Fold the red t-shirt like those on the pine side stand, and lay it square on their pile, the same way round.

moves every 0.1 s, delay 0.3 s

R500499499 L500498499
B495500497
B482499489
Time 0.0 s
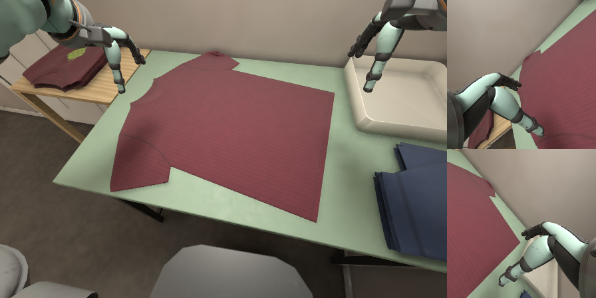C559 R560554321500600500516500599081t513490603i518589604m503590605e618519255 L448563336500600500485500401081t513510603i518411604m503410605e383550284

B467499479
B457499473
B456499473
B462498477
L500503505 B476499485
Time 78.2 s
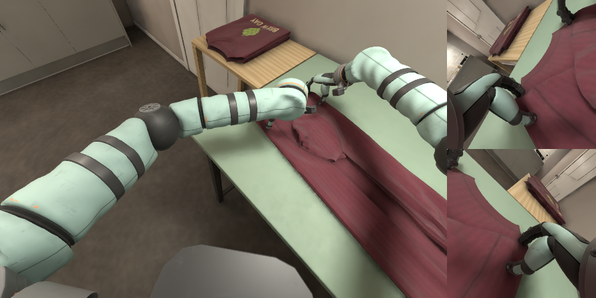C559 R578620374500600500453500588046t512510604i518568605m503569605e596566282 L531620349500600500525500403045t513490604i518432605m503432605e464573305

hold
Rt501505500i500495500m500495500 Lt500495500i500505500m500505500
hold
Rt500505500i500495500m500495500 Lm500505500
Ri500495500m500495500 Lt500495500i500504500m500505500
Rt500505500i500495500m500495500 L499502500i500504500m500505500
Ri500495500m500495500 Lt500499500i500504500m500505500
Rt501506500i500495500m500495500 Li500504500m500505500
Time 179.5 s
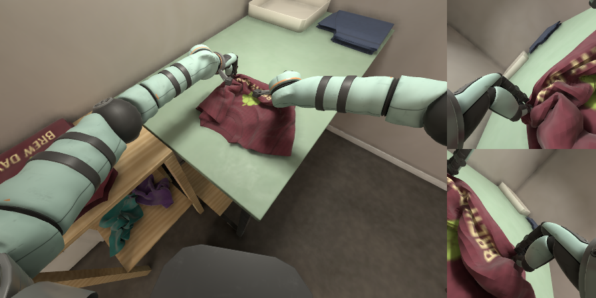C559 R549612375515593534537463585000t510522604i517533602m503536604e584553289 L507612401521593531450538422000t514475603i518464603m504465604e444572309

R501498499499500500500t502497500i501525504m500524501 L500498498499500501500t499506501i501478503m499475502
R501497500t502490501i501528503m500525502e497497501 Lt498513501i500474502m500473502
R500497500499500501500t501485502i499524501m500517500 L501497497499501501500t498516502i499475500m501480501
Rt500491501i499514499m500510499 L500496497t499514500i499487499m501489500
R500497499499500500500i500506499m500505499 Lt499510499
R501497499499500500500t500499500i500502500m500503500 L500497498499500500500t500506499
L500497498
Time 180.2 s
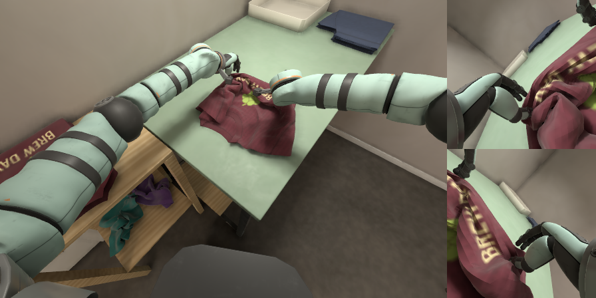C559 R549611375514593533537464586031t513517604i518560606m503561606e584551290 L507612401520593530449536422032t513483604i518439606m503439606e445571309

R501498499 L500497497500500501500t500501500
R500498499 Lt500499500i500501500
Lt500498501
Lt500497501
Lt500497501
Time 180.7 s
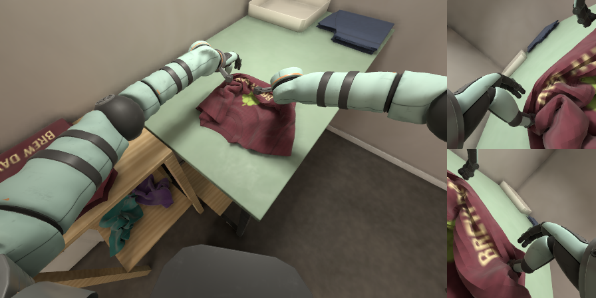C559 R550611375514594532537465586040t513513604i517566605m503565605e584551290 L507611401519594529448534422045t512492604i518434605m503434606e446571309

Lt500497500
hold
hold
L499498496
hold
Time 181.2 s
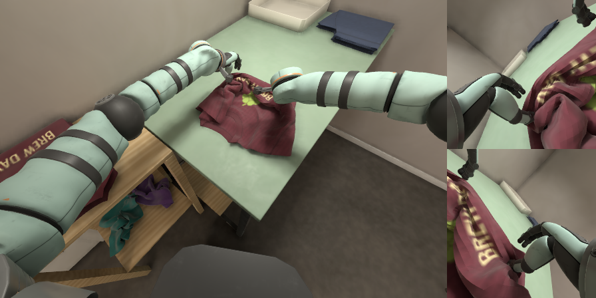C559 R549611375514594532537465586040t513513604i517566605m503565605e584551290 L507611401519594529448534422040t513487604i518435605m503434606e446571309

hold
hold
R500489498 L499488497500499500500
R500479498499500501500 L499479496
R500474497 L499474495
R498474495 L498473495499500499500
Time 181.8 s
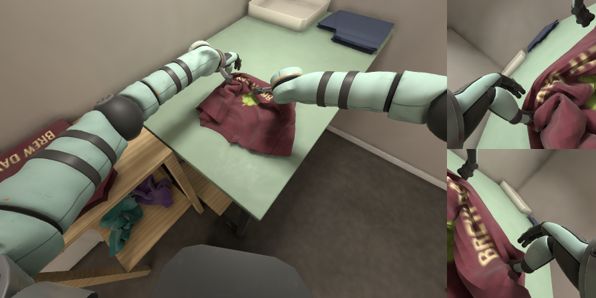C559 R549610375514594532537465586040t513513604i517566605m503565605e584551290 L507610400518594529448534422040t513487604i518435605m503434606e445571309

R497477495 L498476495
R496482495499500500500e498489500 L497482494
R493487494 L494486494499501501500
R489489493498501501500 L491489494
R484490492497501502500 L488490494498502502500
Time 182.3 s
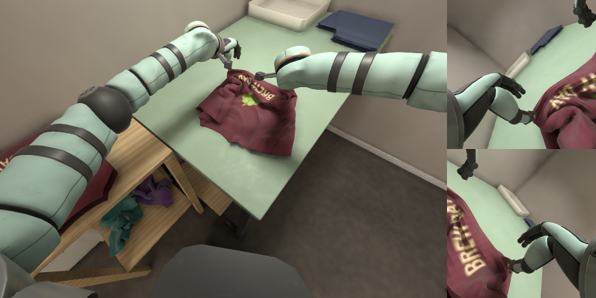C559 R548598374513594531537467587040t513513604i517566605m503565605e586545289 L506598399519594528449534421040t513487604i518435605m503434606e441566310

R480490490496502502500 L484490495496503503500e492490501
R475490490495503502500 L481491495495504503500
R471492489494503502500 L478492495495505503500
R468493489493503503500 L475493495494506504500
R466494488493503504500 L473493495493506505500
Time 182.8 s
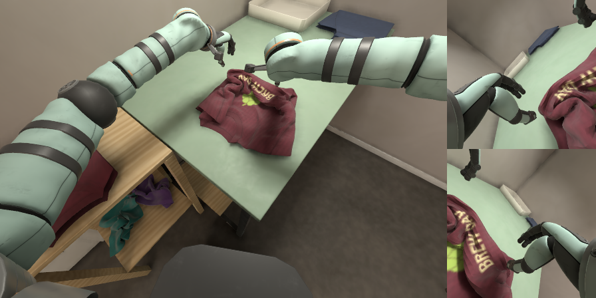C559 R540593370511596525540472587040t513513604i517566605m503565605e583540290 L499593397516596523445528421040t513487604i518435605m503434606e434563310

R465495488493504504500e469496505 L473494496493506506500
R464495488492504504500 L473495495494506506500
R465496488493503504500 L473496495494506506500
R467497488494503504500 L474497496494506505500
R470497490494503504500 L478498496495506505500
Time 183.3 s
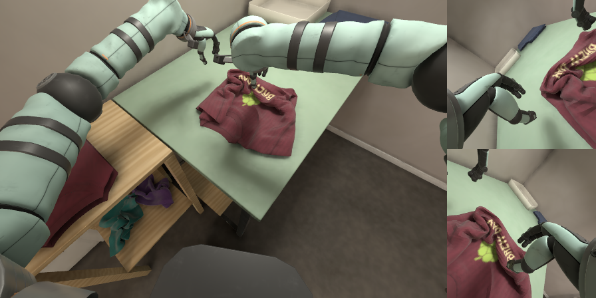C559 R521591363506599511547487587040t513513604i517566605m503565605e569538293 L485591395509599510434514426040t513487604i518435605m503434606e429559310

R475498491495503503500 L482498496496505505500
R486498494497502502500 L490497496
L498498497499501502500
L501498498499500501500
hold
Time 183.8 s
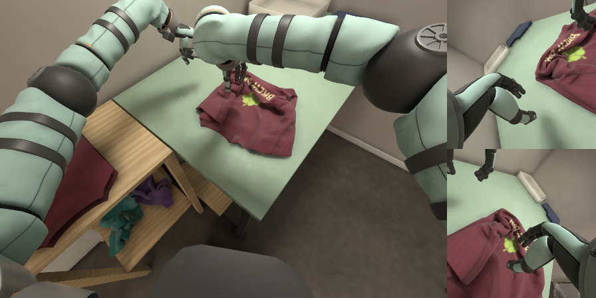C559 R504590358500600500553500585040t513513604i517566605m503565605e554537293 L472590393501600500426501433040t513487604i518435605m503434606e429556311

hold
hold
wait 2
L501498498
hold
L501498498
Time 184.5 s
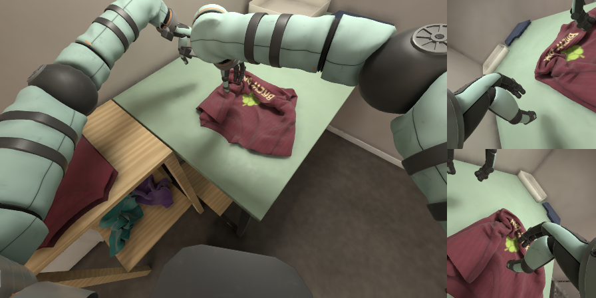C559 R504590358499600499553501585040t513513604i517566605m503565605e553538293 L472590393500600499426500433040t513487604i518435605m503434606e430555311

hold
hold
B498497502
B492488510
B485476520
B479464528
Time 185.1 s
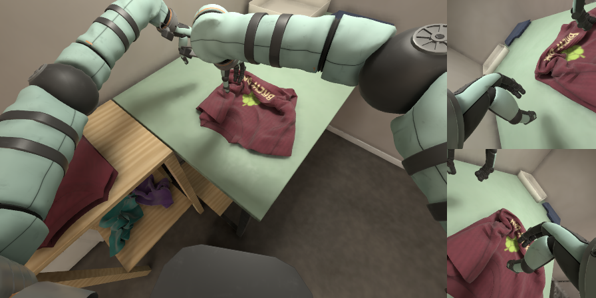C559 R504590358499600499553501585040t513513604i517566605m503565605e553538293 L472590394500600499426500433040t513487604i518435605m503434606e430555311

B473456534
R505497496 B471452537
B471452537
B474457535
B478464529
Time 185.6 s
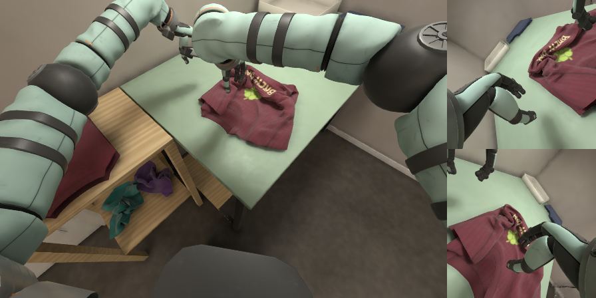C559 R505590358499600499553501585040t513513604i517566605m503565605e554537293 L473590393500600499426500433040t513487604i518435605m503434606e430555310

B484474520
B492487510
B499493504
B505485506
B509470512
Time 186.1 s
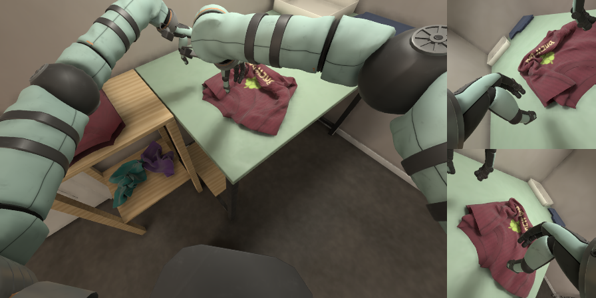C559 R504590359499600499553501585040t513513604i517566605m503565605e552538294 L472590394500600499426500433040t513487604i518435605m503434606e430555311

B511457516
B513450518
B513448518
B512453517
B510463514
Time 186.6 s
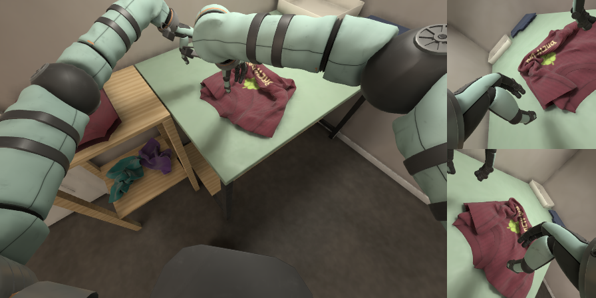C559 R506590358500600499553501585040t513513604i517566605m503565605e556537293 L474591393501600499426500433040t513487604i518435605m503434606e433555310

B506477509
B502491504
hold
hold
hold
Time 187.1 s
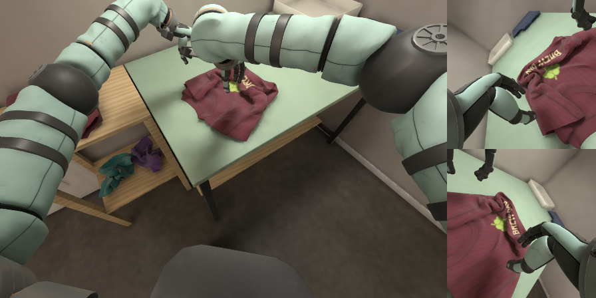C559 R504590358499600499553501585040t513513604i517566605m503565605e550537293 L471590393500600499426499433040t513487604i518435605m503434606e428555310

hold
hold
hold
hold
hold
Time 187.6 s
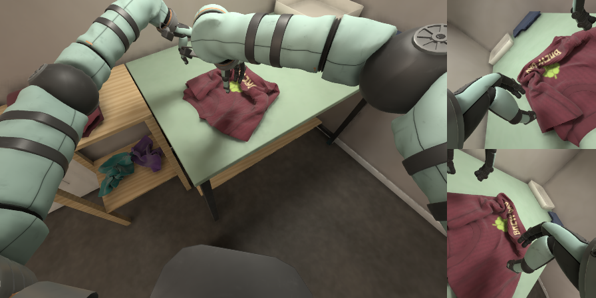C559 R504590358500600499553501585040t513513604i517566605m503565605e553538293 L472590394500600499426500433040t513487604i518435605m503434606e430555311

hold
R502504499 L502504497
R502510500 L504509497
R501513500 L504513497
R501515500 L503515497
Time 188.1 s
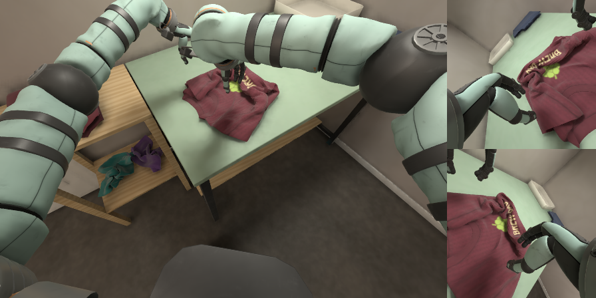C559 R504590358500600499553501585040t513513604i517566605m503565605e553538293 L472590394500600499426500433040t513487604i518435605m503434606e430555311

R501517500 L504517497501501500500
R502518500501501500500 L504518497
R502519499 L503519497
R501520499 L503519497
R501520499 L502520497
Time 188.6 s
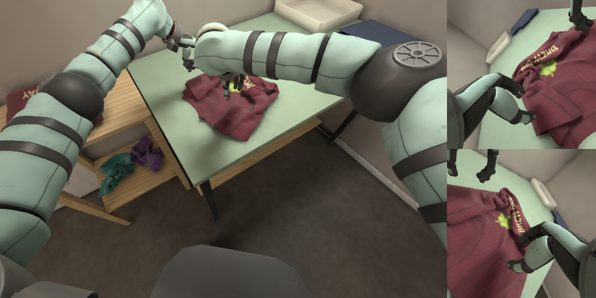C559 R504599359499600499553501585040t513513604i517566605m503565605e552543294 L474599393500600500426500433040t513487604i518435605m503434606e431559310

R501520499 L501519497
R501517499 L501517497
R501516498 L501515498
R501513498 L501512498
R501510498 L500509497
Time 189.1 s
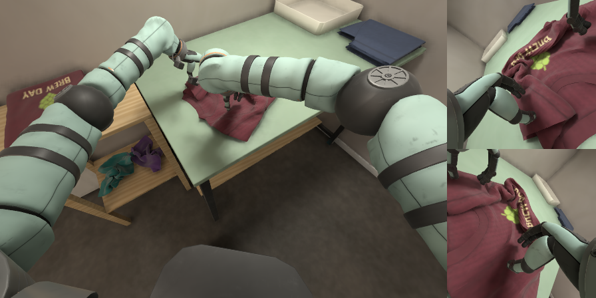C559 R505611360500600500554500584040t513513604i517566605m503565605e550550294 L475611393500600500425500433040t513487604i518435605m503434606e432565310

R500505498 L500504497
Li500499500
L501500497
L501500497500500501500
hold
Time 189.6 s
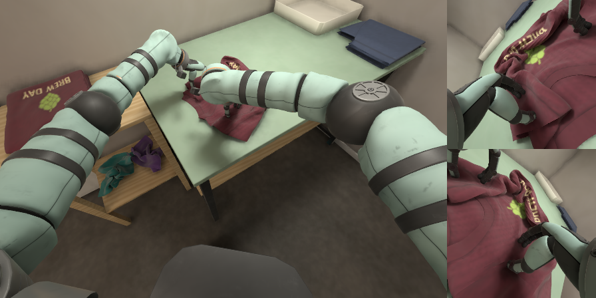C559 R504618359500600500553500585040t513513604i517566605m503565605e549555294 L475617393500600500425500433039t512487604i518435605m503434605e435568309

hold
R501499499 L500499497i501499501
R501500499
L500498497
R501500499 Lt501500501i500498500
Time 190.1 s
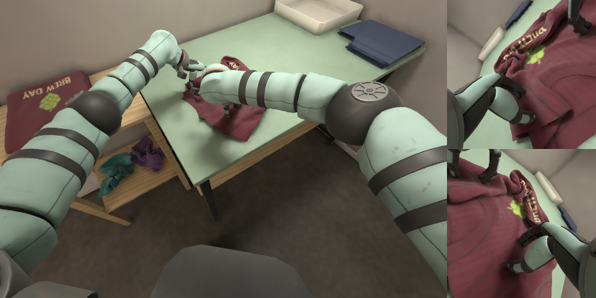C559 R504618360500600500553500584040t513513604i517566605m503565605e549555294 L475617393500600500425500433039t512487604i517435605m503435605e435568310

hold
R501499498 L500500497
R498499496 L498499495t500501500
R496499494 L496499493
R494499493 L494499492m500501500
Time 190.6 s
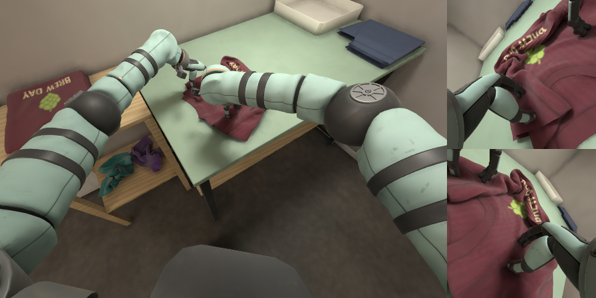C559 R505619360500600500554500584040t513513604i517565605m503565605e549555294 L475617393500600500425500433039t513486605i518435606m503434605e434568310

R494499493 L493499491i500501500
R494499492 L493499491
R494499492 L493499492m500502499
R494499493 L493499492t500501499i500502499
R494499493 L494499492t500500499i500503499
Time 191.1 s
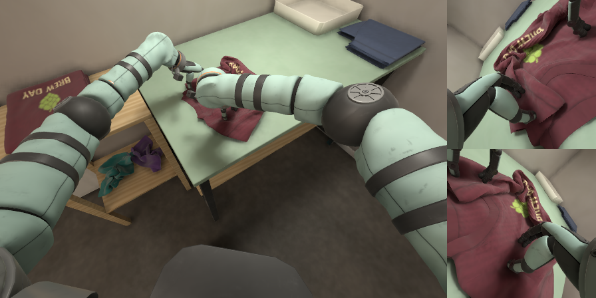C559 R502619357500600500554500584040t513513604i517566605m503566605e548555293 L472617391500600500425500433041t513487605i518432606m503434605e428570308

R495499493 L493499492
R495499493500500500500i501499500 L493499492i500502500
R494499493 L494498492
R494499493m501498500 L494499492m500502500
R494499493 L494499493t500500501m500502501
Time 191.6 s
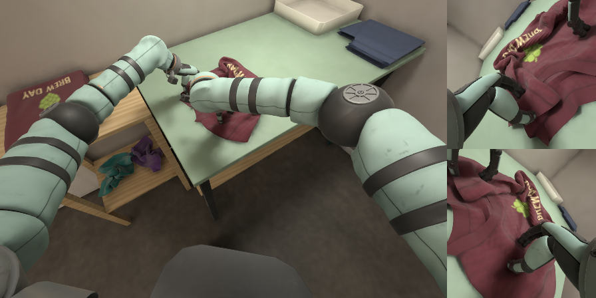C559 R498619354500600500554500584040t513513604i517566605m503566605e546555293 L468617387500600500425500433040t513487604i518434605m503434605e422571306

R495499493 L494499493
R495499493 L494500493
R494499493i499499500m500498500 L494499493i500502501
R494499493 L494499493
R494499493m499498500 L494500493
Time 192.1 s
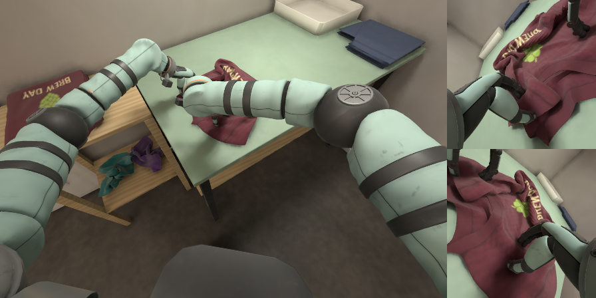C559 R495619351500600500553500585040t513513604i518566605m504566605e545555293 L465618384500600500425500433040t513487605i518435605m503435606e416572304

R494500493 L494499492
R494500493 L494499492
R495499493 L493500493i500501499
R495499493 L494500493m501501499
R494500493 L494499493
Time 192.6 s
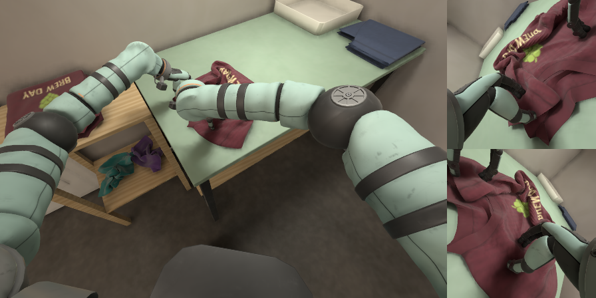C559 R491619348500600500554500584040t513513604i517565605m503566605e542555292 L461617381500600500425500433039t513487605i518435606m503435606e411573302

R495500493 L494499493
R497499495 Lm500501500
hold
Rm501498500 Lm499501500
Ri501499501
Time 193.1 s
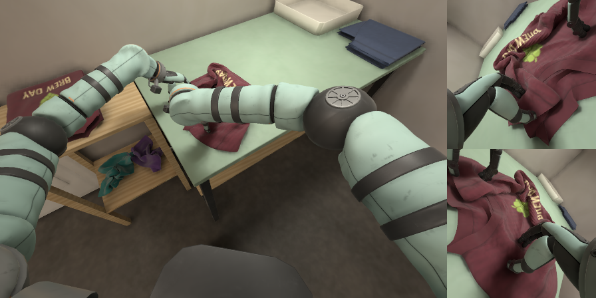C559 R488619345500600500553500585040t513513604i517565605m503566605e540555292 L458618378500600500425500433040t513487605i518435605m504435605e406573299

Rt500498500i501502501m501500500 L500498498t500502500i500499500m499499500
R501493499t500497500i501503500m500502500 L499492499t500503499i500497500m500497500
R501485498i500503500 L499485500m500497500
R503479498m500502500 L499480501t500502500i500498500m500497500
R504476497 L499478501m500499500
R505478494i500500499m500501500 L499478502
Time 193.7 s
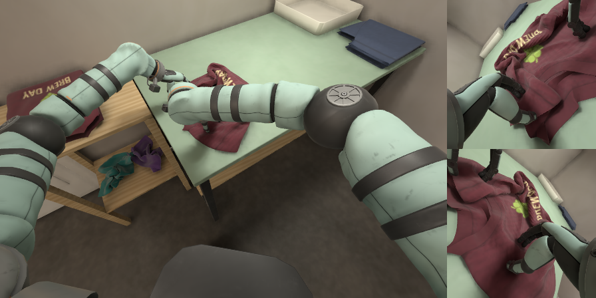C559 R488617345500600500554500584043t512511604i518567606m504567605e540554292 L458616378500600500425500433043t513489604i518433605m503433605e406572299

R506480492500499500500 L497481504
R508481489499498500500 L494482506
R510482485499498500500 L492483507
R512484481500497500500 L491485508
R514485478500495500500 L489487509
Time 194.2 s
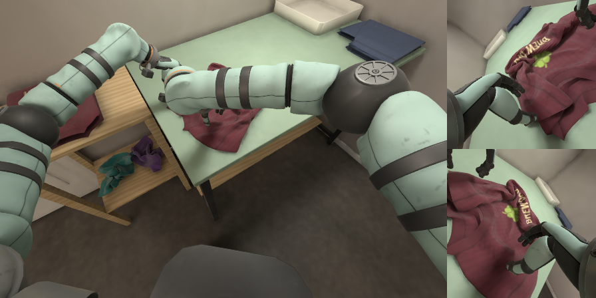C559 R490606342500600500552500585045t512510604i518568605m504568605e545547293 L456605380500600500425500433046t513490605i518432605m503431605e406567300

R515488476500495500500 L488489510
R515491476499495500500 L488492510
R514494477499495499500 L489494510
R513496480500496499500 L491496508
R508497488 L495497504
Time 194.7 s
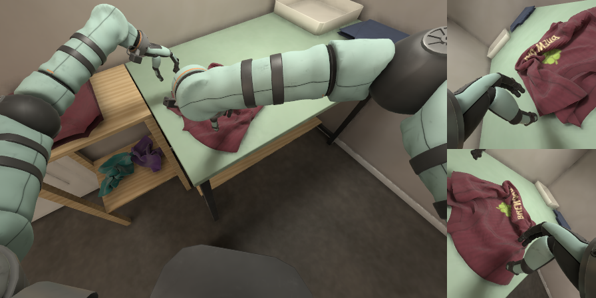C559 R497599331499600500545500589045t512510604i518568605m504568605e557538294 L450599386500600500425500433046t513490605i518432605m503431605e409563303

R503498495
R501499498499500500500
hold
hold
hold
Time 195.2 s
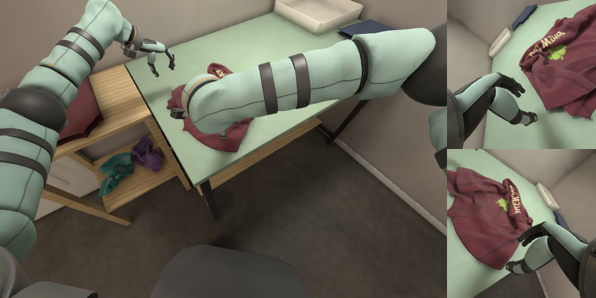C559 R501598324500600500541500591045t512510604i518568605m504568605e563535293 L446598390500600500425500433046t513490605i518432605m503431605e412561305

hold
L502498498
hold
L501498498
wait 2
R501502499 L501501494t500495500i500505500m500505500
R502505499 L500505489
R503507499 L500507485t500495500i500505500m500505500
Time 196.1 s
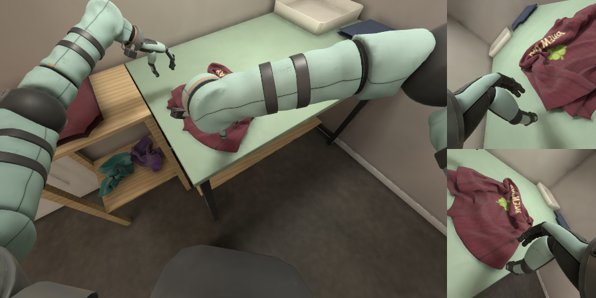C559 R501598324500600500541500591045t512510604i518568605m504568605e563535293 L446598390500600500425500433046t513490605i518432605m503431605e412561305

R503508500 L500508483i500501500m500501500
R503509500 L501509482t501487498i500508499m500504500
R504510499 L501510482t500497499i500502500m500501500
R504511499 L500510481500500499500t501488497i500508498m500505499
R504511500 L500510481t499505501i500497501m500500501
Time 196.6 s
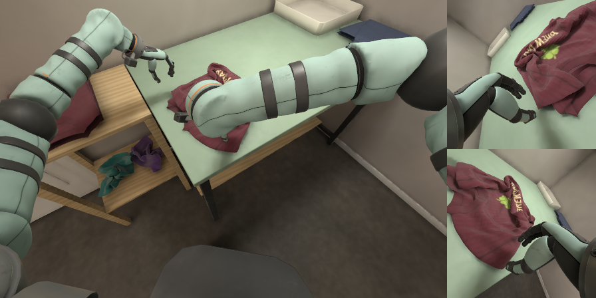C559 R502602325500600500541500591045t512510604i518568605m504568605e564537293 L446602384499600500426500433036t513485605i518437605m503436605e406565301

R503510500 L500509482i500497501m500499501
R503509499 L500509484
R503507499 L500507486
R503506499 L501505488t500501500
L501502493
